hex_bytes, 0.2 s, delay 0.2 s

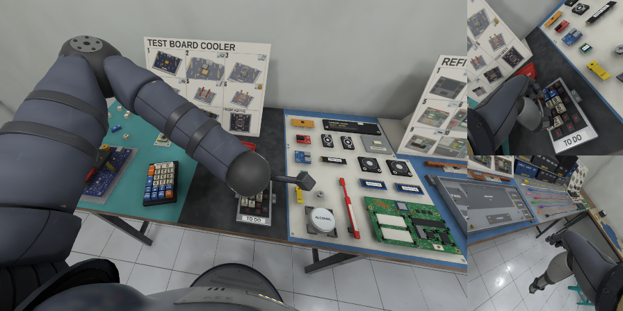R 701 329 -127, 0 100 0, 92 0 39, 96, tips 15 -12 123, 21 106 124, 4 106 125, -13 107 122, -28 104 102. L 52 449 241, -1 100 -8, -16 -9 -98, 13, tips 18 -27 106, 17 -65 108, 6 -45 64, -10 -41 57, -22 -42 52. Base. Camera 1336, 0 78 62, 100 0 0

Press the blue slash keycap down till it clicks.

80080080080080080000080080080080080080080080080080080080080080080080880D8057F480C803C2E80080080080080080080080180F80580C806800800800800800800
